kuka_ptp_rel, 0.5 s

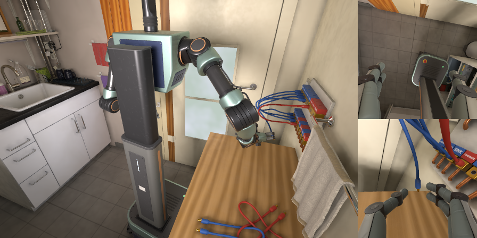R joints -47 45 91 -88 -36 -155, 329 -579 884, 86 -41 -31, -21 -83 52, 37, tips 0 -28 146, 12 26 146, -12 26 147. L joints -26 5 121 5 -95 107, 273 254 838, 0 0 -100, 25 -97 0, 126, tips 0 75 145, 12 -74 147, -12 -74 147. Torso joints 825. Base. Camera -683 -547 1523, 75 42 -51, 48 -88 -2

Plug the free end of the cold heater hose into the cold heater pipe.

R: PTP_REL {A1 10.21, A2 -2.28, A3 -7.79, A4 -1.50, A5 7.37, A6 -0.91}
R: GRIP(36.3)
